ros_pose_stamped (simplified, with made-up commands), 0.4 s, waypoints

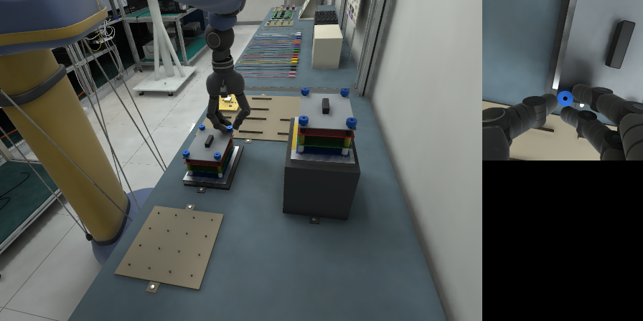R 577 -292 104, 1 0 -100, -99 16 -1, 9, tips 0 -17 176, 15 21 178, -15 8 178. Base. Camera 570 -1029 538, 3 78 -62, 99 -10 -7
pose: {position: {x: 0.5765, y: -0.2922, z: 0.1042}, orientation: {x: -0.649, y: 0.761, z: -0.003, w: 0.004}}
gripper: {position: 0.0092}
thumb: {thumb_x: 0.0000, thumb_y: -0.0172, thumb_z: 0.1764}
index: {index_x: 0.0152, index_y: 0.0208, index_z: 0.1779}
middle: {middle_x: -0.0152, middle_y: 0.0080, middle_z: 0.1779}
base: {forward: 0.0000, left: 0.0000, turn_left: 0.000}

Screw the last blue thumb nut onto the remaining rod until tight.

pose: {position: {x: 0.5777, y: -0.2930, z: 0.1042}, orientation: {x: -0.627, y: 0.779, z: -0.002, w: 0.004}}
gripper: {position: 0.0000}
thumb: {thumb_x: 0.0000, thumb_y: 0.0113, thumb_z: 0.1625}
index: {index_x: 0.0152, index_y: -0.0024, index_z: 0.1687}
middle: {middle_x: -0.0152, middle_y: -0.0098, middle_z: 0.1681}
